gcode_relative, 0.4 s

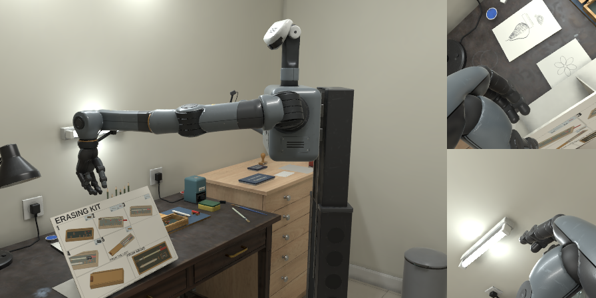R 402 -432 467, 74 65 -16, 64 -76 -13, 96, tips 17 -13 122, 29 106 123, 6 107 125, -18 107 121. L 689 157 297, -47 37 -80, -63 49 60, 30, tips 17 -24 124, 26 -70 125, 6 -70 124, -13 -40 66. Base. Camera 276 1566 696, 0 -98 -19, -100 0 0

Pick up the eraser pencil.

T2 G91 G1 X0.0 Y0.0 Z0.0 A0.0 B0.0 C0.0 S30.2
M100 (base) -3.5 0.0 -0.9
